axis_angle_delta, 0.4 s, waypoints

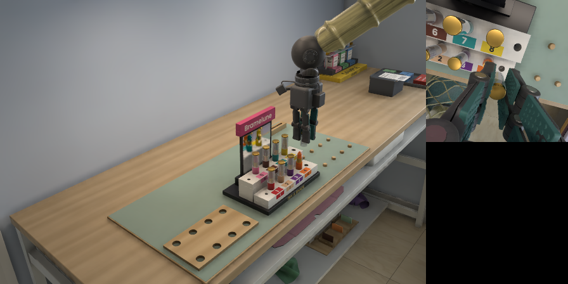R 632 -241 1015, 0 0 -100, 0 -100 1, 15. Base. Camera 82 685 1519, 63 -64 -44, -73 -68 -5

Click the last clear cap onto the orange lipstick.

position: 0.2 1.7 -0.7; rotation: 0.99 -0.01 -0.13 0.6; gripper: 0.0
base: 0.0 0.0 0.0
